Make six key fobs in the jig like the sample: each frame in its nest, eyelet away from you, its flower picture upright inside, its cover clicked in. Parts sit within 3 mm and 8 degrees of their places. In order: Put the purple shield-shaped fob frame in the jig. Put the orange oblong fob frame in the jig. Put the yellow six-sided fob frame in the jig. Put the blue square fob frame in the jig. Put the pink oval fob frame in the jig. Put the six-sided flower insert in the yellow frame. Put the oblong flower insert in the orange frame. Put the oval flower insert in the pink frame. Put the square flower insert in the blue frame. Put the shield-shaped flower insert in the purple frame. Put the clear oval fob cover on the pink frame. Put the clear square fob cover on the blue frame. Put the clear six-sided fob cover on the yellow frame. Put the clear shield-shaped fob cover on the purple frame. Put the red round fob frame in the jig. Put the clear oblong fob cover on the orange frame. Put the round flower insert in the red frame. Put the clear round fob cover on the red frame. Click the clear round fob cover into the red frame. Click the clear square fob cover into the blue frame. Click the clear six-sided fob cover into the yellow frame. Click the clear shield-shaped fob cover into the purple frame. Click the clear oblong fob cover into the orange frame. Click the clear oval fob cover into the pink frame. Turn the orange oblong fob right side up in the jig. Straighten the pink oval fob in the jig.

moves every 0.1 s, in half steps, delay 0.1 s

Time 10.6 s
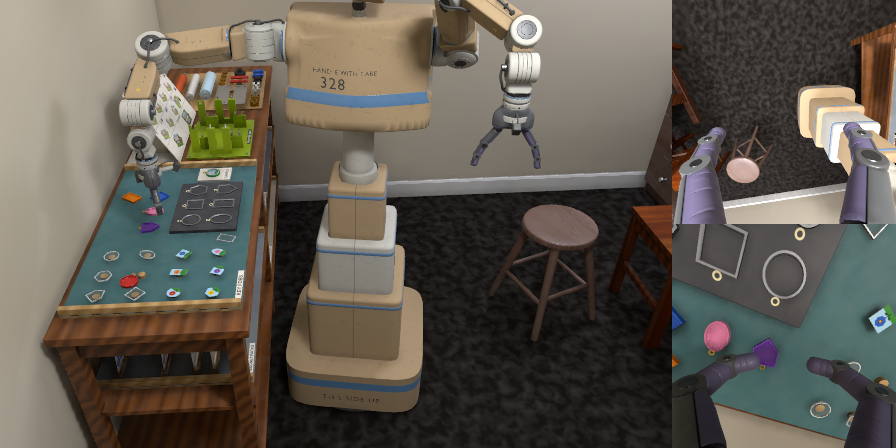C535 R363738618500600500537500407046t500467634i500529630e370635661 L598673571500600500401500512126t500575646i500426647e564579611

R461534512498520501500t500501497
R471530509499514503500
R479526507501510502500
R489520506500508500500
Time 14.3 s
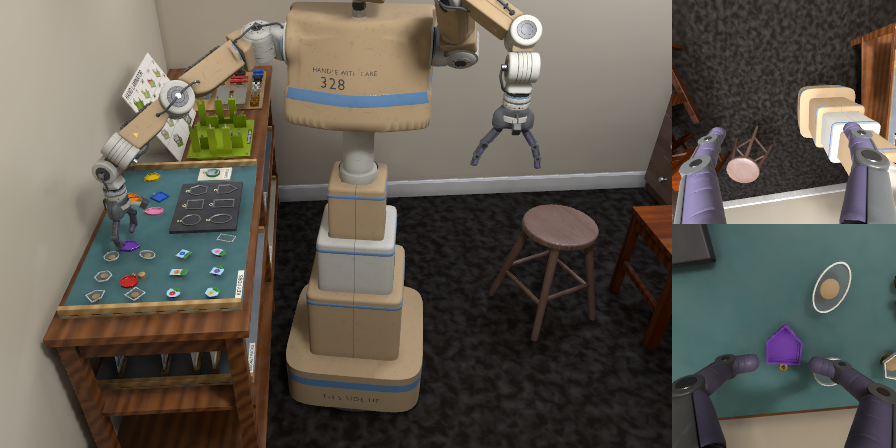C535 R345749598500600500490500401048t500467630i500532631e389656629 L598673571500600500401500512126t500575646i500426647e564579611

R502520504
R502540504498500501500
R506534503
R505512504
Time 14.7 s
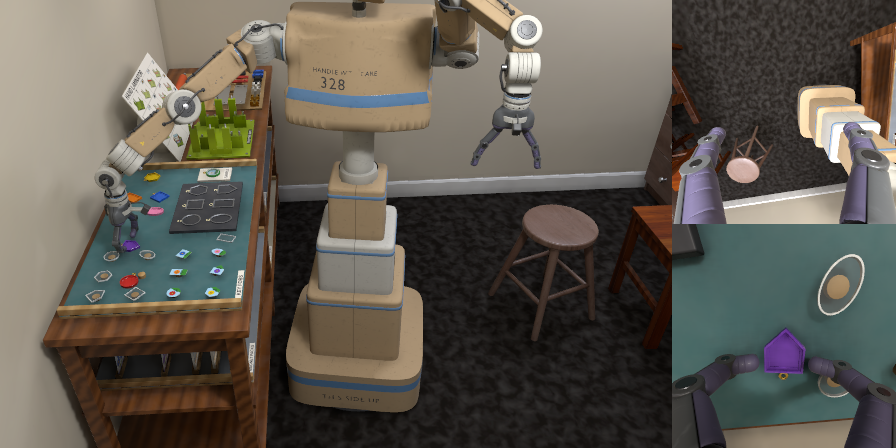C535 R345755598500600500490500401048t500467630i500532631e392661630 L598673571500600500401500512126t500575646i500426647e564579611

R505502504
R505498504500500500500
hold
hold
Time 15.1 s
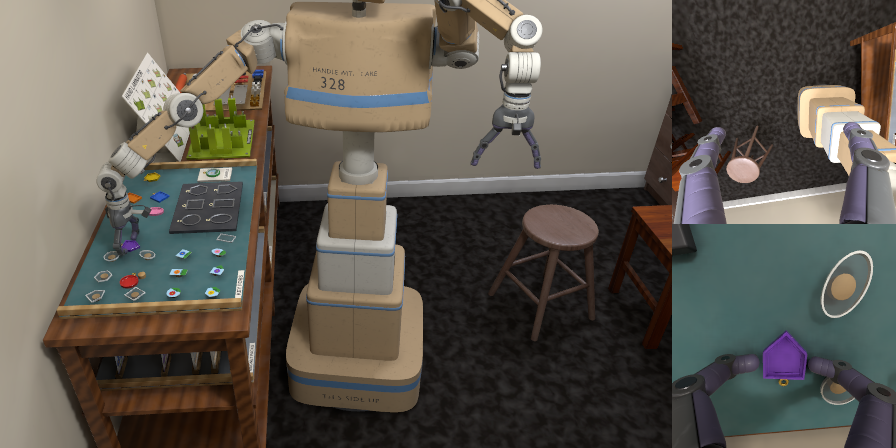C535 R345757598500600500490500401048t500467630i500532631e392664631 L598673571500600500401500512126t500575646i500426647e564579611

Rt500504500i500495500
hold
R504494503
Rt500507500i500495500
